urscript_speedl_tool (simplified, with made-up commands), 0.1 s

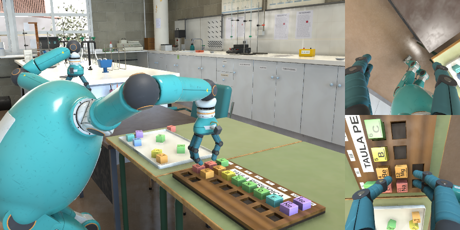R 106 405 1066, 1 100 0, -88 1 -48, 44, tips 0 -31 146, 12 30 146, -12 30 147. L -512 274 1742, -1 100 0, 97 1 -25, 126, tips 0 75 145, 12 -74 147, -12 -74 147. Base. Camera 1251, -1 23 97, 100 2 0

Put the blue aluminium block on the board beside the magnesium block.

right: speedl(in_tool([0.000, 0.000, 0.000, 0.00, 0.00, 0.00]), a=5)
right: rq_move(165)
right: set_thumb([0.000, 0.000, 0.000])
right: set_index([0.000, 0.000, 0.000])
right: set_middle([0.000, 0.000, 0.000])
left: speedl(in_tool([0.000, 0.000, 0.000, 0.00, 0.00, 0.00]), a=5)
left: rq_move(0)
left: set_thumb([0.000, 0.000, 0.000])
left: set_index([0.000, 0.000, 0.000])
left: set_middle([0.000, 0.000, 0.000])
set_base([-0.164, -0.053, -0.02])
